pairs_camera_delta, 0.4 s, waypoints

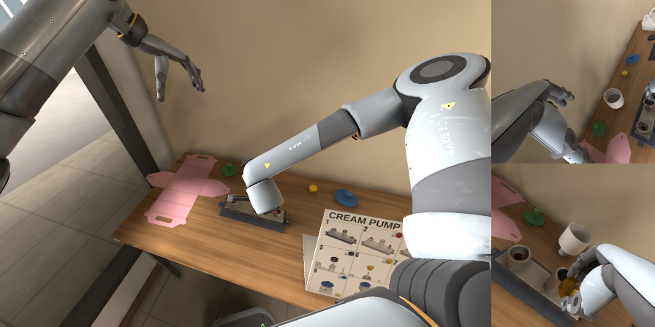R 56 147 609, -1 72 70, 24 -68 70, 32, tips 17 22 123, 26 70 124, 6 71 124, -14 42 56. L -180 -203 460, 1 73 69, -75 46 -48, 96, tips 17 13 122, 29 -106 123, 6 -107 125, -18 -107 121. Base. Camera 1503, 0 -73 -69

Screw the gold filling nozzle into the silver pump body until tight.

R: position x=+71 y=+17 z=+41 rotation rx=-0.1 ry=+2.5 rz=+2.0 grip=-15 thumb thumb_x=+3 thumb_y=+22 thumb_z=-6 index index_x=-1 index_y=-12 index_z=-3 middle middle_x=+0 middle_y=-12 middle_z=-4 ring ring_x=+0 ring_y=+0 ring_z=+1 | L: position x=+0 y=+0 z=+0 | base forward=+0 left=+0 turn_left=+0.0
